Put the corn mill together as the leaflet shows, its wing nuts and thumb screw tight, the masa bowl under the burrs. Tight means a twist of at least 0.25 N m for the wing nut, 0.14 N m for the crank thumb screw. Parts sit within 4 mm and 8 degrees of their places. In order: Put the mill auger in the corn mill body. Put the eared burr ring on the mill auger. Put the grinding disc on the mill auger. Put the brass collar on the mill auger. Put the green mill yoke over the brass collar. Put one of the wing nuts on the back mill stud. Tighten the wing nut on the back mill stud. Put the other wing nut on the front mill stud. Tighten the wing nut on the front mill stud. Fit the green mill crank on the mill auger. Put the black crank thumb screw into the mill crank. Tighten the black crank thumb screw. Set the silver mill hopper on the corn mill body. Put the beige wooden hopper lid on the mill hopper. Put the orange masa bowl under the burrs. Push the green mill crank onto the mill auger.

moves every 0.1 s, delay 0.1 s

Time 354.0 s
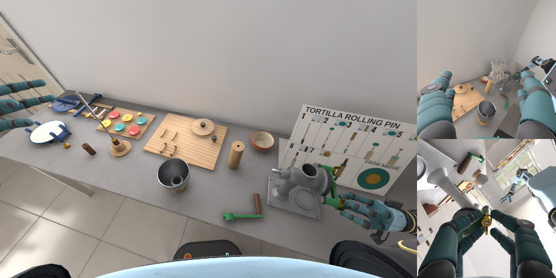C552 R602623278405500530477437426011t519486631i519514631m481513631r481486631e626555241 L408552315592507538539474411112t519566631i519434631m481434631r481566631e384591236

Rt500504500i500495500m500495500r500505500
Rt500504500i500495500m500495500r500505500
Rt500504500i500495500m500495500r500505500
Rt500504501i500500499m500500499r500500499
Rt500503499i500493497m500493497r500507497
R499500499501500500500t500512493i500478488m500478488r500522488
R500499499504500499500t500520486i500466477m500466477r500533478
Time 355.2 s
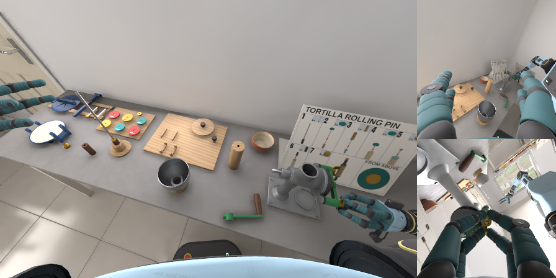C552 R602623278405500530475444421000t519495629i519508631m481505630r481492631e626555241 L408552315592507538539474411112t519566631i519434631m481434631r481566631e384591236

hold
R501500499505500498500
hold
hold
hold
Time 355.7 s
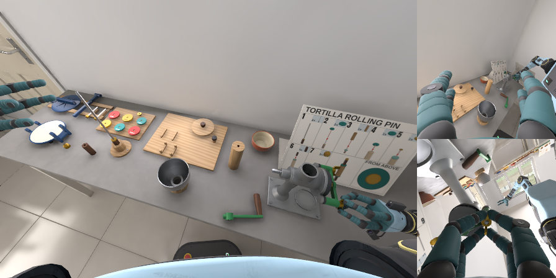C552 R602623278405500530474453416000t519495629i519508631m481505630r481492631e626555241 L408553315592507538539474411112t519566631i519434631m481434631r481566631e384591236

R501500499504500499500
R501500499507500498500
R501500499510500497500
R501500499511500496500
R501500499509500497500
hold
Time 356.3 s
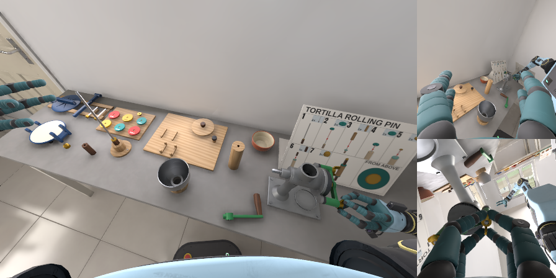C552 R602623278405500530473460413000t519495629i519508631m481505630r481492631e626555241 L408553315592507538539474411112t519566631i519434631m481434631r481566631e384591236

Rt500519488i500464473r500537472
hold
hold
R501500499497500500500
R501500499493500501500
R501500499488500503500
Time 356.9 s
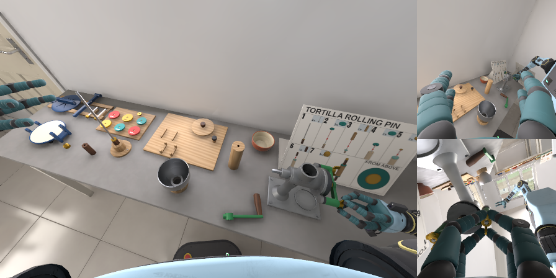C552 R602623278405500530472463411000t519494629i519508631m481505630r481492631e626555241 L408553315592507538539474411112t519566631i519434631m481434631r481566631e384591236

R501500499485500504500
R501500499483500505500
R501500499483500505500
R501500499484500505500t500522487i500467475m500465474r500534474
R501500499486500504500i500468477r500533475
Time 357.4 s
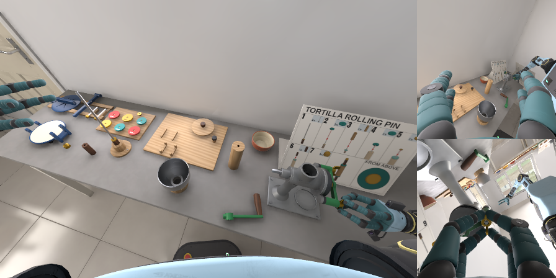C552 R602623278405500530475446420000t518491630i519505630m481508631r481495630e626555241 L408553315592507538539474411112t519566631i519434631m481434631r481566631e384591237

R501500499489500503500
R501500499491499502500
hold
R501500499496500501500
Ri500469477m500463473r500531476
